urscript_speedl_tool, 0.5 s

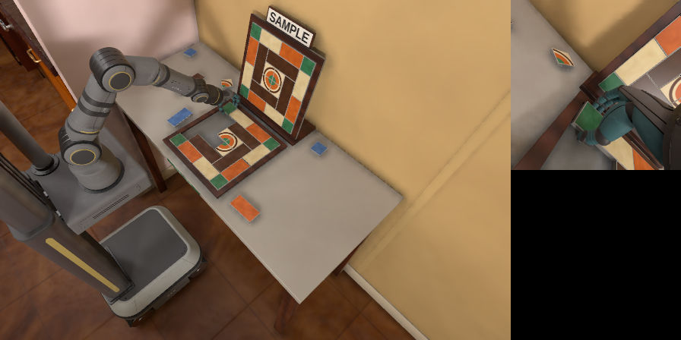R -97 933 920, 9 99 8, 74 -12 66, 45, tips 13 10 105, 18 67 105, 4 68 105. Base. Camera 960, 1 83 56, 100 -1 0

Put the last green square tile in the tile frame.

speedl(in_tool([0.000, 0.015, 0.002, 0.00, 0.00, 0.00]), a=5)
rq_move(86)
set_thumb([0.000, -0.009, 0.000])
set_index([0.000, 0.007, 0.000])
set_middle([0.000, 0.006, 0.000])
set_base([0.000, 0.000, 0.000])
